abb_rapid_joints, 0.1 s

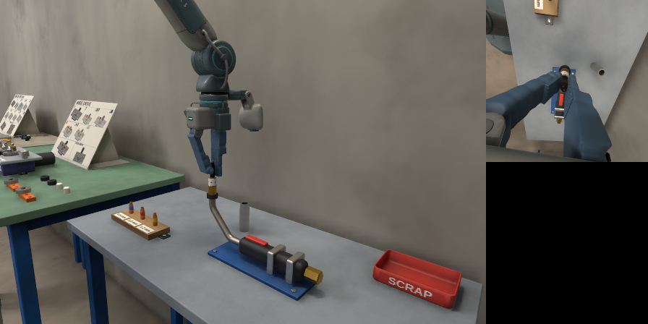R joints 9 38 101 0 40 88, 586 -92 186, 1 -1 -100, 99 -12 1, 10. Torso joints 254. Camera 130 -625 369, 70 68 -22, 70 -71 2
MoveAbsJ [9.2,38.1,101.4,-0.4,39.5,88.0], vmax, fine, tool0;
g_MoveTo 10.2;
Set_torso [254.0];

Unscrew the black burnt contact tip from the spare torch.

MoveAbsJ [8.9,38.0,101.3,-0.3,40.0,57.5], vmax, fine, tool0;
g_MoveTo 0.0;
